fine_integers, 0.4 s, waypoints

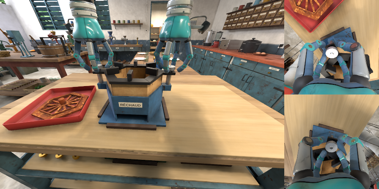R 484 -51 186, 0 0 -100, -89 45 0, 45, tips 0 -29 123, 29 0 123, 0 29 123, -29 0 123. L 472 192 185, 0 0 -100, 93 37 0, 46, tips 0 30 123, 29 0 123, 0 -30 123, -30 0 123. Base. Head 6 32. Camera 166 9 271, 85 8 -52, 10 -100 0
48374,-5138,18641,16478,-26730,27,4503,0,-2896,12264,2946,0,12309,0,2947,12296,-2921,0,12260,47236,19153,18498,-17598,-25958,1,4624,0,3003,12350,2927,0,12339,0,-2962,12304,-2958,0,12303,0,0,0,999,5514

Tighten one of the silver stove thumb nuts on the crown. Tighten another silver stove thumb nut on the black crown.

48390,-5175,18640,26402,-16965,10,3630,0,-2496,12264,2446,0,12309,0,2447,12296,-2521,0,12260,47247,19164,18499,-4499,-31017,-61,3557,0,2403,12350,2327,0,12339,0,-2461,12304,-2458,0,12303,7,0,0,1003,5513
